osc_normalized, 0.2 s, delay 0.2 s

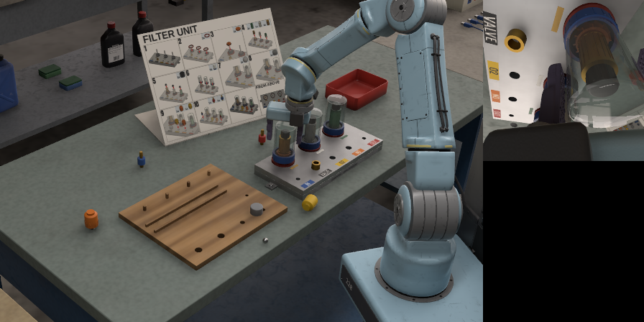R 176 -433 953, -1 -1 -100, 87 -49 0, 62. Base. Camera 802 1040 1918, -26 -80 -55, -96 29 4

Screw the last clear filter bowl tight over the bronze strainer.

[0.002, -0.053, 0.000, 0.001, 0.005, 0.455, -0.62, 0.000, 0.000, 0.000]
